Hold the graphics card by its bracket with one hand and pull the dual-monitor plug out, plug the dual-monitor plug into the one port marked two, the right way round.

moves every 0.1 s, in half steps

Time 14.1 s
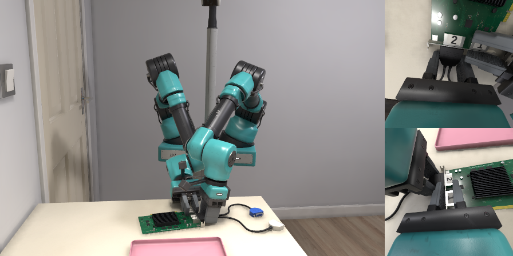C512 R501617484525539411404500473018 L513618480483598495473500596039

R502502502 L502500502502502500512
R502500502
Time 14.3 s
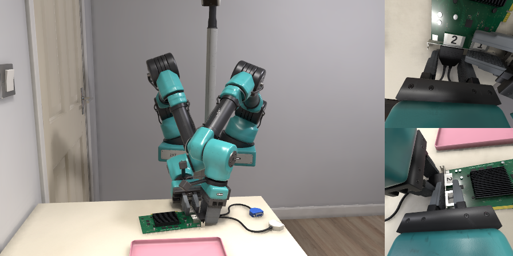C512 R501617485524540412404500474018 L513618481483598496473500596048

R500500500 L500500500500500500500
hold
L502500500
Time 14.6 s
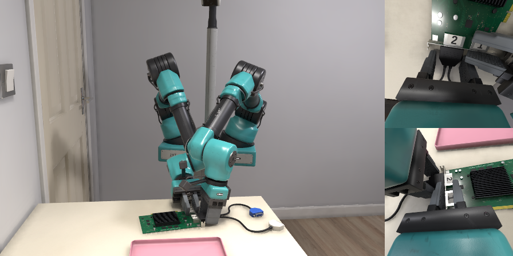C512 R501617485524540412404500474018 L513618480483598495473500596051

L510494503
R500500500502500500513 L518484505
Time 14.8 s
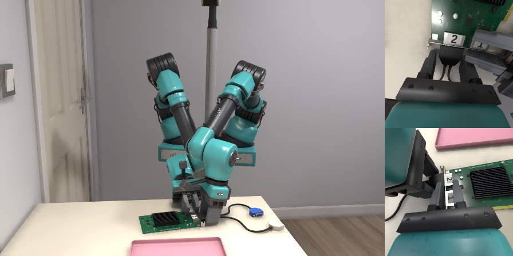C512 R501617485524540412404500474018 L514618481483598495473500596051

L526470504
R500498500500500500500 L532456503
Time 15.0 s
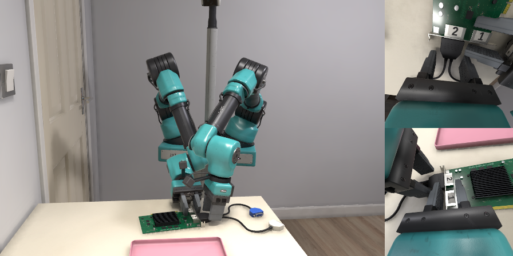C512 R501617485524541412404500474031 L516615481483598495473500596051

L538442502
R500496502 L541432496
